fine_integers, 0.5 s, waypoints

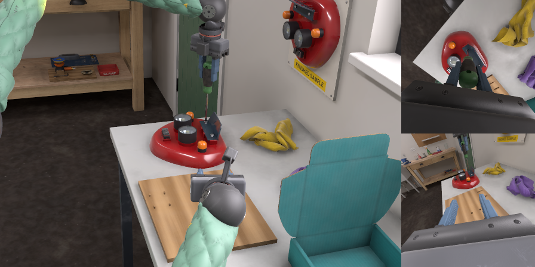R 669 209 963, -16 95 -27, 99 16 -1, 50. L 598 716 997, 0 1 -100, 87 -50 -1, 32. Camera 741 -809 1608, -9 88 -47, 99 12 4
66852,20915,96312,-12679,-14870,-9583,5003,59824,71623,99689,-27087,-15724,-70,3246

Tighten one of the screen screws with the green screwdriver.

66861,20945,96316,-12691,-14876,-9577,5003,59827,71474,99288,-30624,-7231,51,9
